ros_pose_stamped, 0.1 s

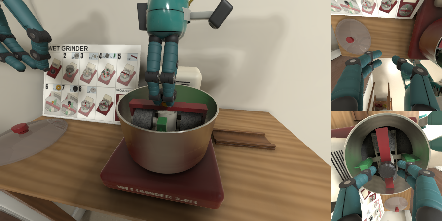R 408 -17 190, 0 0 -100, -96 28 0, 46, tips 0 -32 146, 12 31 147, -12 31 147. L 438 243 244, 1 0 -100, -21 -98 0, 22, tips 0 20 146, 12 -19 147, -12 -19 146. Base. Head -2 32. Camera 197 -4 276, 85 -4 -53, -4 -100 0
right_pose: {position: {x: 0.4076, y: -0.0166, z: 0.1899}, orientation: {x: -0.602, y: 0.799, z: 0.001, w: 0.000}}
right_gripper: {position: 0.0463}
right_thumb: {thumb_x: 0.0000, thumb_y: -0.0323, thumb_z: 0.1459}
right_index: {index_x: 0.0115, index_y: 0.0307, index_z: 0.1468}
right_middle: {middle_x: -0.0115, middle_y: 0.0314, middle_z: 0.1470}
left_pose: {position: {x: 0.4377, y: 0.2435, z: 0.2436}, orientation: {x: -0.994, y: 0.105, z: -0.004, w: 0.002}}
left_gripper: {position: 0.0218}
left_thumb: {thumb_x: 0.0000, thumb_y: 0.0200, thumb_z: 0.1459}
left_index: {index_x: 0.0115, index_y: -0.0189, index_z: 0.1466}
left_middle: {middle_x: -0.0115, middle_y: -0.0188, middle_z: 0.1465}
base: {forward: 0.0000, left: 0.0000, turn_left: 0.000}
head: {pan: -0.042, tilt: 0.559}

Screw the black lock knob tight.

right_pose: {position: {x: 0.4078, y: -0.0155, z: 0.1899}, orientation: {x: -0.765, y: 0.644, z: 0.001, w: 0.000}}
right_gripper: {position: 0.0466}
right_thumb: {thumb_x: 0.0000, thumb_y: -0.0331, thumb_z: 0.1458}
right_index: {index_x: 0.0115, index_y: 0.0314, index_z: 0.1467}
right_middle: {middle_x: -0.0115, middle_y: 0.0321, middle_z: 0.1469}
left_pose: {position: {x: 0.4378, y: 0.2433, z: 0.2438}, orientation: {x: -0.994, y: 0.105, z: -0.004, w: 0.002}}
left_gripper: {position: 0.0217}
left_thumb: {thumb_x: 0.0000, thumb_y: 0.0208, thumb_z: 0.1455}
left_index: {index_x: 0.0115, index_y: -0.0187, index_z: 0.1469}
left_middle: {middle_x: -0.0115, middle_y: -0.0186, middle_z: 0.1468}
base: {forward: -0.0001, left: 0.0001, turn_left: 0.000}
